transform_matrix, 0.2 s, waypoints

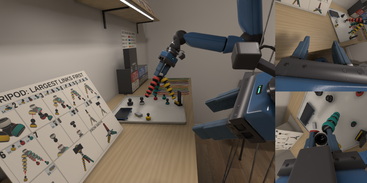R 439 -297 1006, 56 9 -83, -67 -54 -51, 33. L 449 304 1025, 44 -75 -50, -62 -65 43, 60. Base. Camera 589 592 1167, -3 -96 -26, -100 5 -8
right matrix: 0.492 -0.669 0.556 0.439 -0.836 -0.541 0.090 -0.297 0.241 -0.510 -0.826 1.006; gripper: 0.033
left matrix: 0.650 -0.622 0.436 0.449 -0.121 -0.651 -0.749 0.304 0.750 0.435 -0.499 1.025; gripper: 0.060
base: 0.000 0.000 0.000

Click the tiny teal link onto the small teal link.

right matrix: 0.474 -0.769 0.430 0.408 -0.881 -0.414 0.230 -0.315 0.001 -0.487 -0.873 1.004; gripper: 0.000
left matrix: 0.651 -0.622 0.435 0.450 -0.121 -0.651 -0.749 0.303 0.749 0.435 -0.499 1.024
